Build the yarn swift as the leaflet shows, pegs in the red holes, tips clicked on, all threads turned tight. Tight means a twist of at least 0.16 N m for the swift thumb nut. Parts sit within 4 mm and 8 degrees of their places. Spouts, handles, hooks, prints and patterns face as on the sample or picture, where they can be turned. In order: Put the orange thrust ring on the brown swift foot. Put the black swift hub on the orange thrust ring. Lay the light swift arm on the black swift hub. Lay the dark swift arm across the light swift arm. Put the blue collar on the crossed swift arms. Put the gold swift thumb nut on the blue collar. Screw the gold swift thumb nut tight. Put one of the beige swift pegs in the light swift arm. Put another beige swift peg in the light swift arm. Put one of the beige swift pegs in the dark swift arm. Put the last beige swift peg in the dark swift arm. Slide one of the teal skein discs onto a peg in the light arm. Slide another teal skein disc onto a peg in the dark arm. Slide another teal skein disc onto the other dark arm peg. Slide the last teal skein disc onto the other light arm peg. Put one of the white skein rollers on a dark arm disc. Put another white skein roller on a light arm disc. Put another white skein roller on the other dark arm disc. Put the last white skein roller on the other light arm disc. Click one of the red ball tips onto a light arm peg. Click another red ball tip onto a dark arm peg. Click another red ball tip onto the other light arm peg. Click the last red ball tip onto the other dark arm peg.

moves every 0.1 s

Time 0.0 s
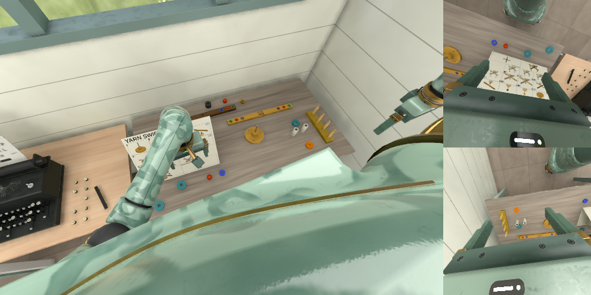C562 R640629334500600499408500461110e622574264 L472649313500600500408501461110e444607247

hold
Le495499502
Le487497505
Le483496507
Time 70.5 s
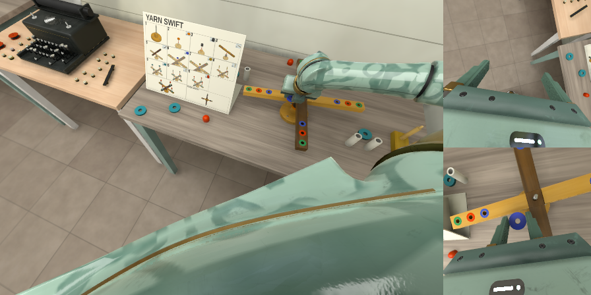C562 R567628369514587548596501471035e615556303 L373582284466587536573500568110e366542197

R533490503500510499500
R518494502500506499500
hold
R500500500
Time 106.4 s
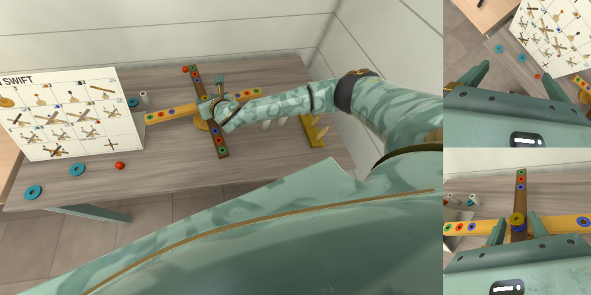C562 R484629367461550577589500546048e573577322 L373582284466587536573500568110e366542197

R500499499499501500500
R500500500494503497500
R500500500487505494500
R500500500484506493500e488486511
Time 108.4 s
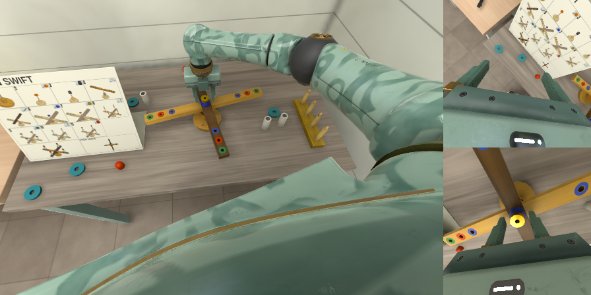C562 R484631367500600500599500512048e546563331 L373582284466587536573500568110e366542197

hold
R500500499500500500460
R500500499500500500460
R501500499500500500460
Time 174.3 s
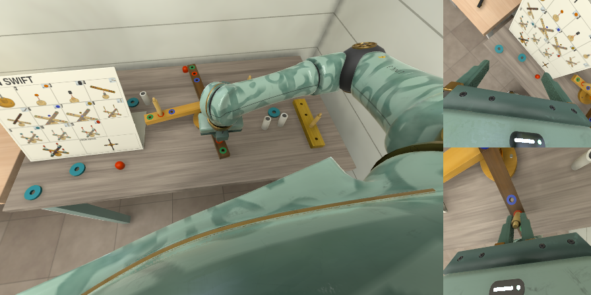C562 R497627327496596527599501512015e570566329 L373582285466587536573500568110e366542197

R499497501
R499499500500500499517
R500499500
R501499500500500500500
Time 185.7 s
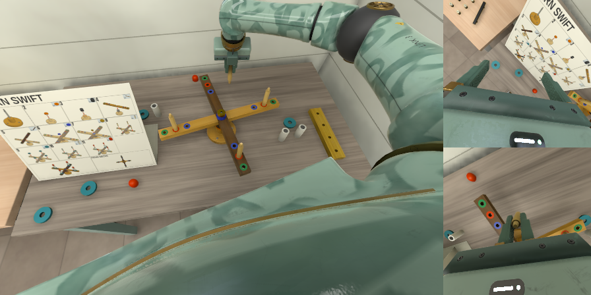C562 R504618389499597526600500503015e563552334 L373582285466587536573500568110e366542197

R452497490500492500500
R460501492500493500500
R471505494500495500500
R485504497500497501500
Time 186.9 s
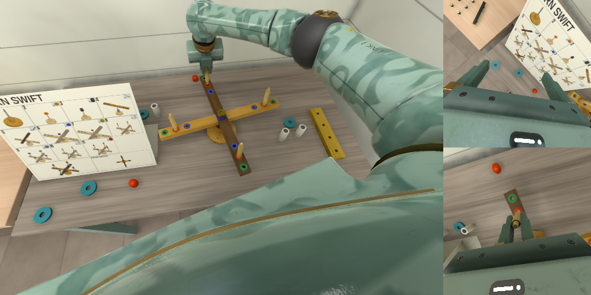C562 R485621391497597526599500514015e544555333 L373582285466587536573500568110e366542197

R500509501500500500500
R500507501498500499500
R500506502496500499500
R499506502496500499500
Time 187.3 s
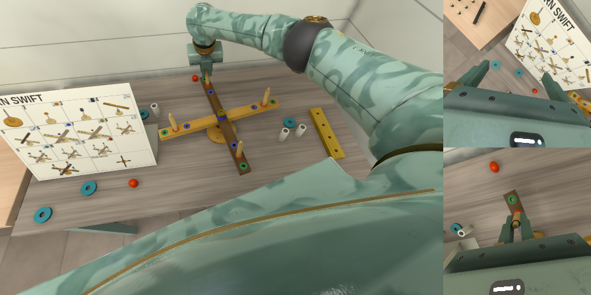C562 R485624392497597523599499514015e539557332 L373582285466587536573500568110e366542197

R499506502496500498500
R500504501
hold
hold
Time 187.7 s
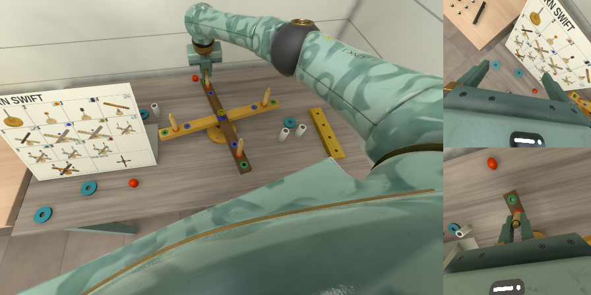C562 R485626393499598519599498514015e534557331 L373582285466587536573500568110e366542197

hold
R500504500
R500507500
R501509499
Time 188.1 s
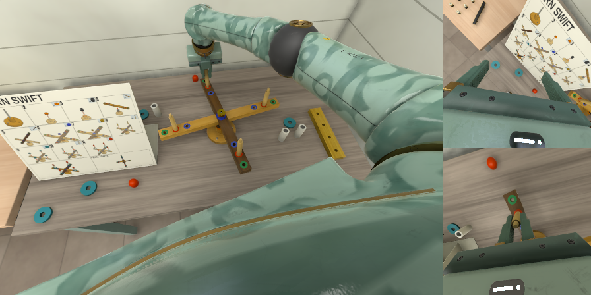C562 R485627393499598519599498514015e533558330 L373582285466587536573500568110e366542198

R501510500
R501511500
R501511500
R501511499
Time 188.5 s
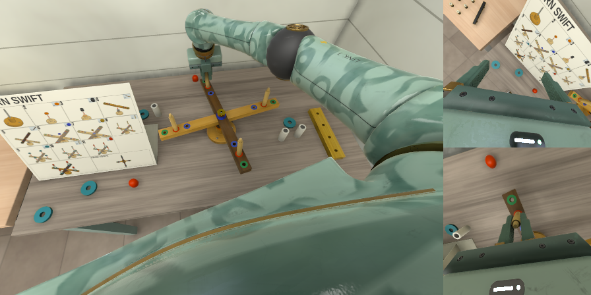C562 R485629393499598519599498514015e532559330 L373582285466587536573500568110e366542198

R501511500
hold
R501510499
hold
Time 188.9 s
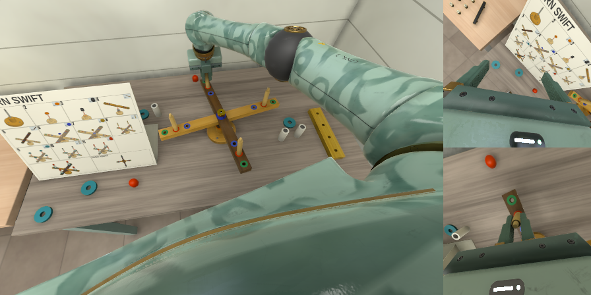C562 R485630393499598520599498515015e532559330 L373582285466586537573500568110e366542198

hold
R501503499
R501498500
R501495500501500501500
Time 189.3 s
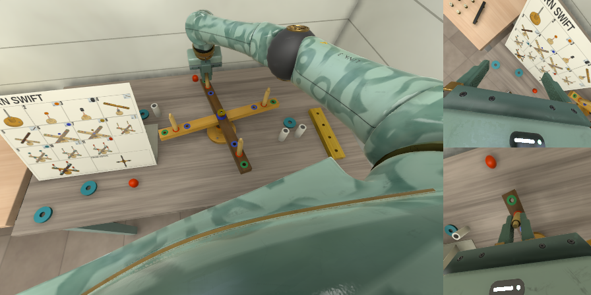C562 R485629393499598519599498514015e533559330 L373582285466587536573500568110e366542197

R502493498504500502500e521495508
R502492498505500502500
R502494498504501502500
R503497500502502501500
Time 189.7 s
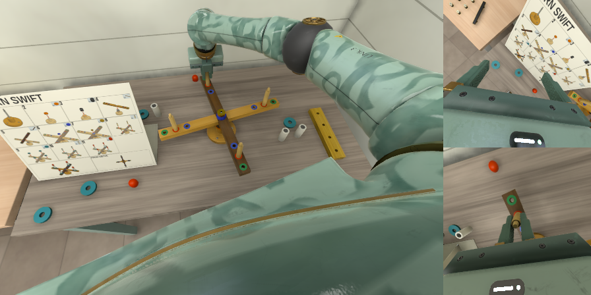C562 R485626392497597526599500514015e541557332 L373582284466587536573500568110e366542197

R507499502501504500500
R510499503500506500500
R511499503500508500500
R512499503500508500500
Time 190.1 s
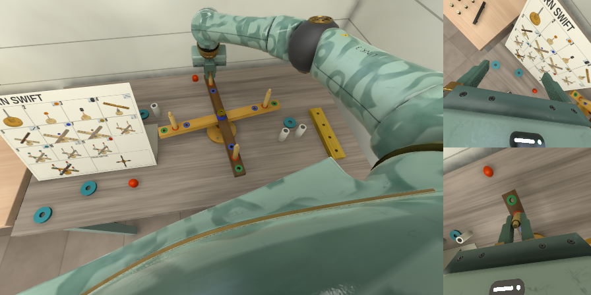C562 R489626393499597526600500505015e543557332 L373582284466587536573500568110e366542197

R512500502500508500500
R510500501500507500500
R508500501500506500517
R505500500
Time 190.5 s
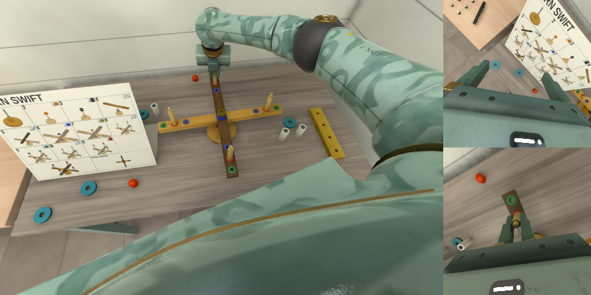C562 R493626394501597526600500495020e545557333 L373582284466587536573500568110e366542197

R502499500
hold
R500497500
R500487499
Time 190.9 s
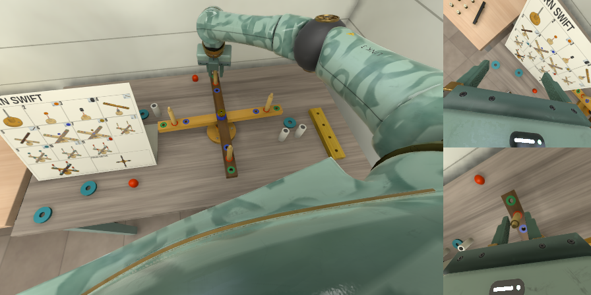C562 R494626394502597526600500494032e546556333 L373582284466587536573500568110e366542197

R501474499
R507463499
R515458498500499500538
R530464495
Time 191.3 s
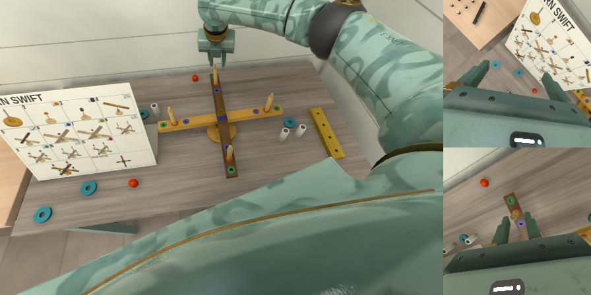C562 R497612394501596527600500495033e553550335 L373582285466587536573500568110e366542197

R543473493499498500500e547483500
R550479492499498500500
R552480492500498499500
R552481492500498499500
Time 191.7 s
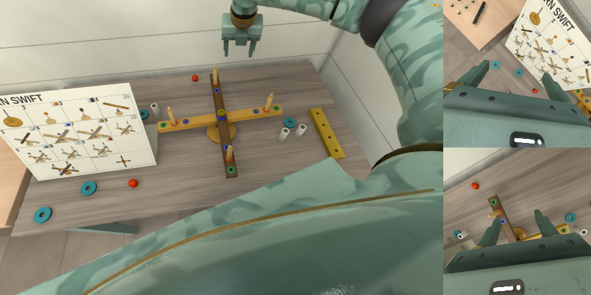C562 R516601391501596527600500498070e574544333 L373582285466587536573500568110e366542197

R552482493499498500500
R553483494499498500500
R554485495499498500500
R554490498499498500500
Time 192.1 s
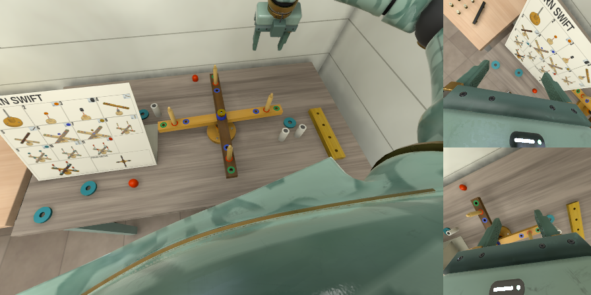C562 R538594388500596527600500501070e593541325 L373582285466587536573500568110e366542197

R555495501500498499500
R554503507500498499500
R551512512500498500500
R543523516500498500500
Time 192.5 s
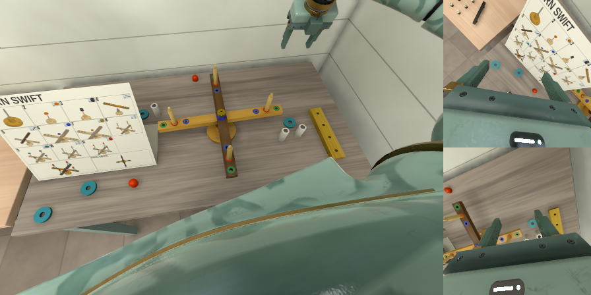C562 R561595391499597526600500504070e604542318 L373582285466587536573500568110e366542197

R536532518500498500500
R528542510500498500500
R521547498501498500500e505510495
R513548485501498499500
